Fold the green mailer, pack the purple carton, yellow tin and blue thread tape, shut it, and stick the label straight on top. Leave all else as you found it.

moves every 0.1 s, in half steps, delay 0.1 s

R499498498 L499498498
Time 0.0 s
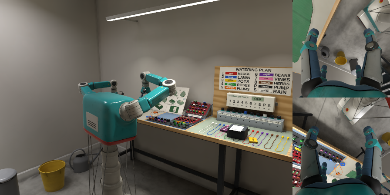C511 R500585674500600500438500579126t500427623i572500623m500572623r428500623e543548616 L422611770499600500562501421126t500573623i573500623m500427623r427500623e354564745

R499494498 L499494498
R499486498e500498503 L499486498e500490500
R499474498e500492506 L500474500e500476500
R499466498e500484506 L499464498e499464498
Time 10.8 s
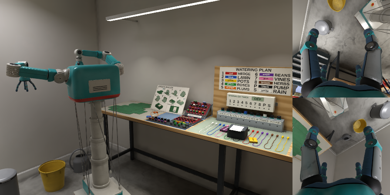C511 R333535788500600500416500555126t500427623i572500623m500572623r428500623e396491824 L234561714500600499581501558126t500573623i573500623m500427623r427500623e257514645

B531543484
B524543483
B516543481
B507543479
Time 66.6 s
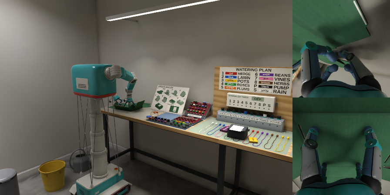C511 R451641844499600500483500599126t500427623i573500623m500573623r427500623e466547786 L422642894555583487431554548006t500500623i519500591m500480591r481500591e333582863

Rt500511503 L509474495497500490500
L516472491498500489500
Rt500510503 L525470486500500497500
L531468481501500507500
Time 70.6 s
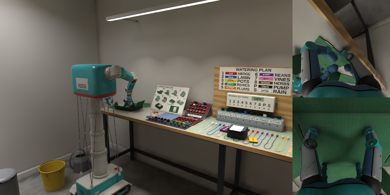C511 R451641844500600500483500599126t500427623i573500623m500572623r427500624e467547786 L389641888531593478424537553006t500500624i519500591m500480591r481500591e311577865

Rr506500501 L525506486t500501500
Rm500496502 L519504489
Lt500502501
hold
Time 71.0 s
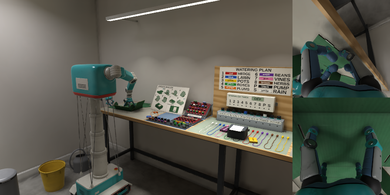C511 R451641844499600500483500599126t500427623i573500623m500572623r427500623e467547786 L392642886530593479424537553006t500500623i519500591m500480591r481500591e313578865

hold
Rt500508503 L513498494491502489500
L513488494485502479500t500499500
L509484498481500474500
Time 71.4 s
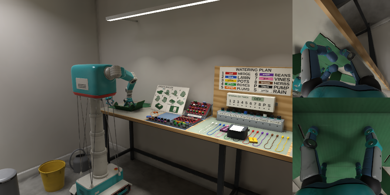C511 R451641845499600500483500599126t500427623i573500623m500572623r427500623e467547786 L392641886534591476426542553010t500504625i519500591m500480591r481500591e313578865

L507478499481500474500
Rr505500502 L509466498485500479500
Rr505500503 L515458493490500485500
L527454485494500490500t500492496
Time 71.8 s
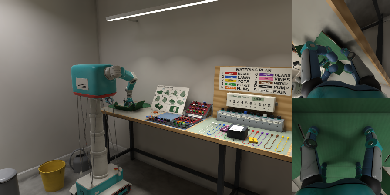C511 R451641845499600500483500599126t500427623i573500623m500572623r427500623e467547786 L392636886548581466434559547013t500507627i519500591m500480591r481500591e310579863

Rm500497501 L531458481496502495500t500491495
L513488494t500490495
L486526515498500501500t500492496
L465548530504498507500t500499500
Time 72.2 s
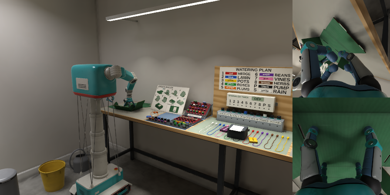C511 R451641845500600500483500599126t500427623i573500623m500572623r427500624e466547786 L395631884550579465436561546003t500497622i519500591m500480591r481500591e309578864

L464556531509500513500t500503502
L482546518508500509500t500504502
L503528503503500503500
L515514493499500498500
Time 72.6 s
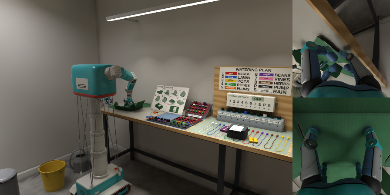C511 R451641845500600500483500599126t500427623i573500623m500572623r427500624e467547786 L389641888545584468432555548005t500499623i519500591m500480591r481500591e309578863

Rr506500501 L522502489496500495500
L519488491495500494500
L515476495493500492500
L518472490492500491500
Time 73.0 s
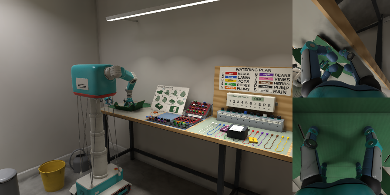C511 R451641845499600500483500599126t500427623i573500623m500573623r427500623e467547786 L392640886548581466434558547008t500502624i519500591m500480591r481500591e311580863

L522468486492500488500e499508493
Rm500497501 L528456484494500490500t500498499
L536442477495500494500t500498499
Rr506500502 L542434475500500503500
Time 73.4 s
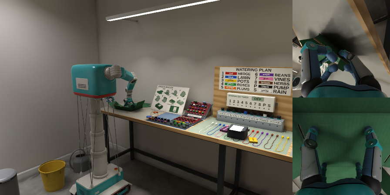C511 R451642845499600500483500599126t500427623i573500623m500573623r427500623e467547786 L397632882554576463438565544007t500501624i519500591m500480591r481500591e310580862

Rr506500503 L546436471505500509500
Rt500509503 L552442466508500512500t500498499
L557452462508500512500
L563466459508502512500
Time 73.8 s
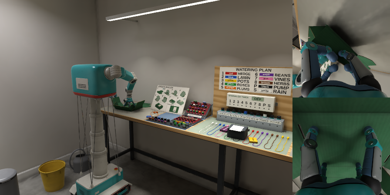C511 R451641845499600500483500599126t500427623i573500623m500573623r427500623e467547786 L407618875549581466434559547006t500500623i519500591m500480591r481500591e314576866

L566478457508502512500
L567492455506500510500
Rt500509504 L567502455506500510500
L564512458506500510500
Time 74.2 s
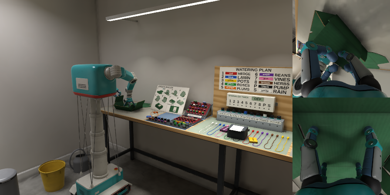C511 R451641845500600500483500599126t500427623i573500623m500573623r427500623e466547786 L421615865541586471430551550004t500498622i519500591m500480591r481500591e327575869

L557520465506500510500t500501501
Rt500509503m500497502 L536516480t500502501
hold
Lt500502501
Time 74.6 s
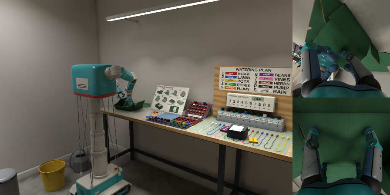C511 R451641845500600500483500599126t500427624i573500623m500573623r427500623e466547786 L431617859536589474427545552004t500498622i519500591m500480591r481500591e340576868

Rt500508503 L503500503t500502501
Rr505500502 Lt500503502
Rt500508502 L497500505
Ri491500504 L471492525496500495500
L444486545492500491500t500502501e432504503
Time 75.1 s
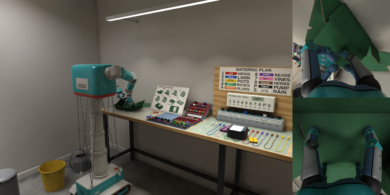C511 R451641845500600500483500599126t500427624i573500623m500573624r427500623e466547786 L430617859537589474427545552006t500500623i519500591m500480591r481500591e339576868

Rt500508503 L429492556492500488500
Rm500498501 L425500557492500488500
Ri491500503 L426512558492500491500
L428520557493500492500t500499499
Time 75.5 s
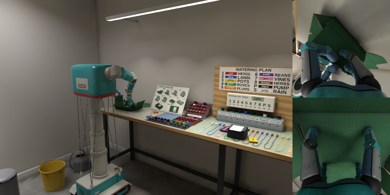C511 R451641845499600500483500599126t500427623i573500624m500573624r427500623e467547786 L416615869544585469431553549008t500502624i519500591m500480591r481500591e323576868

Rm500498500 L440524549t500498499
L453524538
L459526535
Rt500507502 L466518534501502502500
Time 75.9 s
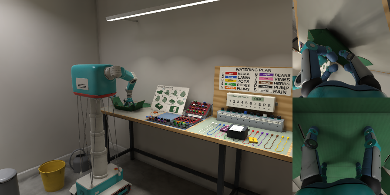C511 R451641845499600500483500599126t500427623i573500623m500573623r427500623e466547786 L402620879547582467433557548006t500500623i519500591m500480591r481500591e311575867

Ri491500502 L497480537514516507500
L537440537529530512500
L564434532537538516500
Rt500507503i491500503 L579450524540542519500
